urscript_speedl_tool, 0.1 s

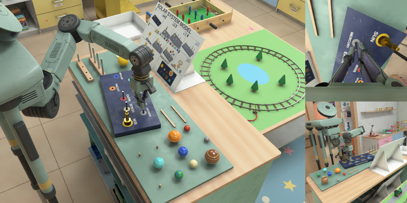R -48 936 976, 0 100 0, -81 0 -59, 6. Base. Camera 1029, 0 69 73, 100 0 0

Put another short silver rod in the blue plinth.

speedl(in_tool([0.000, 0.000, 0.015, 0.00, 0.00, 0.00]), a=5)
rq_move(255)
set_base([0.000, 0.000, 0.00])
